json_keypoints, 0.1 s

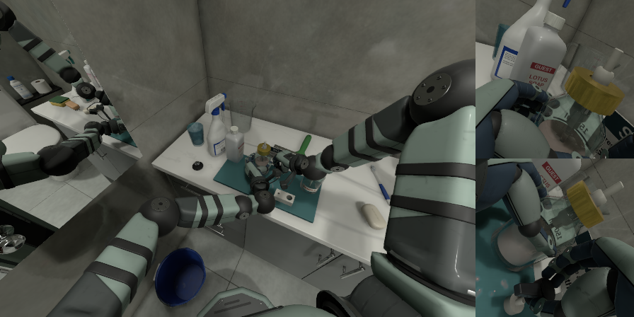R 520 -264 69, 22 -4 -97, 96 21 21, 20, tips 13 24 104, 20 56 105, 5 57 104, -8 34 50. L 563 -205 82, 68 -69 -25, -71 -70 0, 60, tips 15 -5 105, 18 -77 105, 4 -77 105, -10 -76 102. Base. Head -12 48. Camera 132 -18 607, 65 -14 -75, -21 -98 0
{"right": {"points": [493.8, -258.7, 185.5, 501.0, -268.1, 64.4, 539.5, -259.7, 72.7], "thumb": [12.7, 23.6, 103.8], "index": [19.6, 56.0, 104.5], "middle": [5.2, 56.8, 104.3], "ring": [-8.5, 33.6, 50.0]}, "left": {"points": [481.7, -122.4, 112.3, 534.7, -233.1, 81.8, 591.6, -177.0, 82.0], "thumb": [14.6, -4.5, 104.5], "index": [18.1, -76.7, 105.1], "middle": [3.9, -77.4, 105.0], "ring": [-9.8, -76.1, 101.9]}, "base": [0.0, 0.0, 0.000], "head": [-0.208, 0.839]}

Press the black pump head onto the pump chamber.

{"right": {"points": [478.6, -263.3, 221.9, 492.9, -271.3, 102.4, 517.1, -266.0, 107.6], "thumb": [13.5, 34.7, 100.8], "index": [18.5, 50.6, 103.0], "middle": [5.1, 52.3, 102.7], "ring": [-8.5, 34.1, 48.4]}, "left": {"points": [481.8, -122.4, 112.0, 540.0, -228.1, 81.6, 586.6, -182.2, 81.6], "thumb": [18.0, -51.5, 90.5], "index": [17.1, -49.6, 102.1], "middle": [3.9, -62.7, 103.2], "ring": [-10.3, -69.8, 101.8]}, "base": [0.1, 0.0, 0.000]}
